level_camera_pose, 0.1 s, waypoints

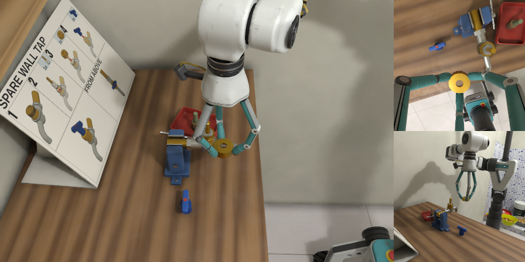R 31 608 505, 0 100 -1, 78 0 62, 34, tips 0 -23 199, 20 12 199, -20 12 199. Base. Camera 777, -3 74 67, 100 4 0
R508652376500600499578500562034t500500500i500500500m500500500 B500500500

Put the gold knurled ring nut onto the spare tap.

R500648395501600500580500560019t500516495i479487492m521488492 B500499500
